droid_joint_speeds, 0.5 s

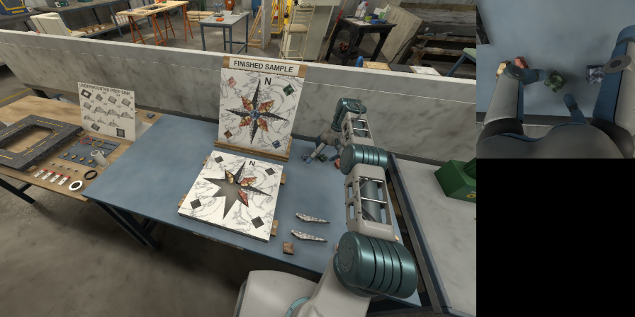R joints 24 -28 69 27 1 84 -47, 757 -32 43, 0 0 -100, 65 76 0, 54, tips 0 -37 157, 123 0 139, 0 37 157, -124 0 138. Torso joints 563. Base. Camera 16 187 694, 65 21 -73, 30 -95 0

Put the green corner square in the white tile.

[0.04, -0.05, 0.05, 0.00, -0.01, -0.05, 0.01, 0.75, 0.000, 0.018, 0.000, 0.000, 0.000, 0.000, 0.000, -0.016, 0.000, 0.000, 0.000, 0.000, -0.005, 0.000, 0.000, 0.000]
